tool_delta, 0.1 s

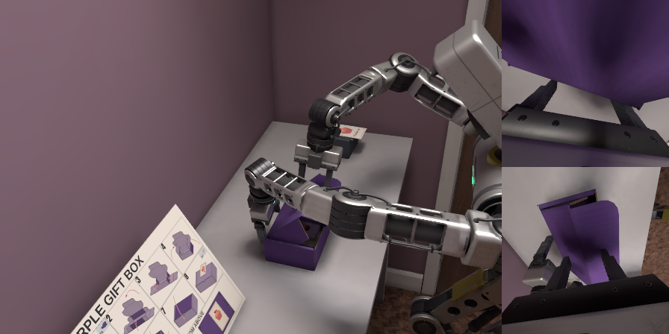R 106 784 1074, -14 98 -10, 93 10 -36, 56. L -12 900 1074, 8 97 23, -35 24 -91, 100. Base. Camera 960, -4 55 83, 100 7 0

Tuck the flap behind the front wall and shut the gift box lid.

R502499514504500499499 L504500501500501500500 B500500500
